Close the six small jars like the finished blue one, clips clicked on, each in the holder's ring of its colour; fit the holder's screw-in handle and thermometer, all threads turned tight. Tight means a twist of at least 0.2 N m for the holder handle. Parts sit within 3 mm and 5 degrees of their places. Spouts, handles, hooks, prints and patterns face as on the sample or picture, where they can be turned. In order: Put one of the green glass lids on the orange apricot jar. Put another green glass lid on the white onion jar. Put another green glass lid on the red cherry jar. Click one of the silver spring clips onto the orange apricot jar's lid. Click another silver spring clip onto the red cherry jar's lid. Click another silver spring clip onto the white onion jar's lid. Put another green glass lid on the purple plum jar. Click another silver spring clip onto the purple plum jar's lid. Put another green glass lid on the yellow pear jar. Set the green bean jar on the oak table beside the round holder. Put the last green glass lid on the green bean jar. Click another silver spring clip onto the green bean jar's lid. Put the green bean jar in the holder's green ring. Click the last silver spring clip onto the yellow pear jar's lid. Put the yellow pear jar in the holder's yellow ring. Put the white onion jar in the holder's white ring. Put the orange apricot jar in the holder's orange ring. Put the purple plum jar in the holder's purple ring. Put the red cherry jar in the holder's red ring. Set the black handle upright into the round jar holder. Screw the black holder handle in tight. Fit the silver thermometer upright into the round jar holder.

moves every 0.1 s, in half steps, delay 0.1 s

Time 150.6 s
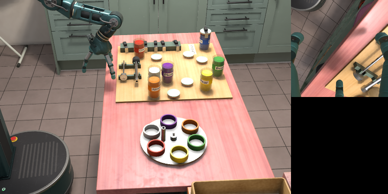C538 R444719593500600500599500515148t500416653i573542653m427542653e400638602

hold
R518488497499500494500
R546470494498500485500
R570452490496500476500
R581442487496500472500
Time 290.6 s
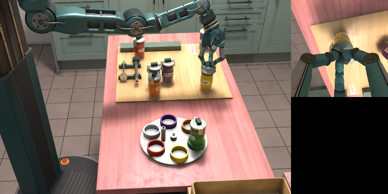C538 R561699568500600500421500561010t500490649i513508651m488507651e483650565

R500516500i464485471m535485471
R500512500t500517490i465485471m535485471
R500514500t500516490i465485473m534485473
R500520500t500517490i465485472m535485472
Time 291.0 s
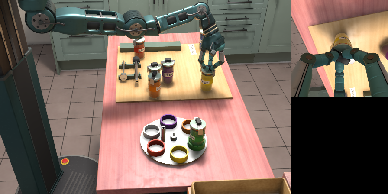C538 R561703568500600500421500561010t500490649i513508650m488507650e483652565

R500526500i464484471m536485471
R500528500t500517489i464484470m536484470
R500530500501500503500i464485472m536484470
R500528500t500522485i468481474m532481473
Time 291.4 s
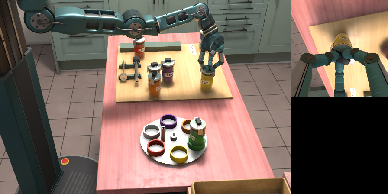C538 R561703568501600500421501561010t500490649i513508650m488507650e483651565

R500514500
R499502502
R499498502
hold
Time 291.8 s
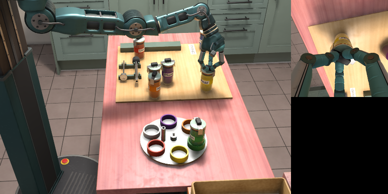C538 R561703567500600500421500561009t500491649i513508650m488507650e483651565

hold
hold
hold
Rt500511494i482489489m518489489
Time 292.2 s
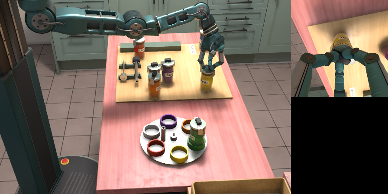C538 R561703568500600500421500561009t500491649i513508650m488507650e483652565

R501498498t500501500i499500500m501500500
Rt500499500i501500500m499500500
R500498500t500499499m499500499
R499496502t500498499i501500499m499500499
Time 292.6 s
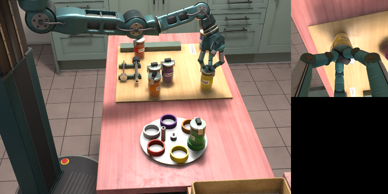C538 R561703567500600500421500561014t500489650i515509651m486508652e483651565

R499494502500498500500t500498499i501501499m499501499
R497482501500488500500t500489501i508505500m492505500
R497470501500474500500t500482503i515509501m486508501
R493474503500458500500t500478503i518510501m483510501
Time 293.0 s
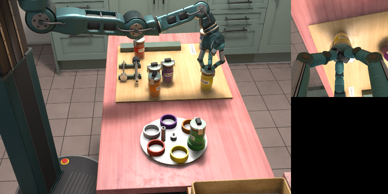C538 R561701568500600500419500559021t500484649i518510651m483510651e482653565

R491486504500448500500t500479502i517510501m483510501
R493492503500452500500t500486501i510506501
R496494502500462500500
R497496501500472500500t500497500
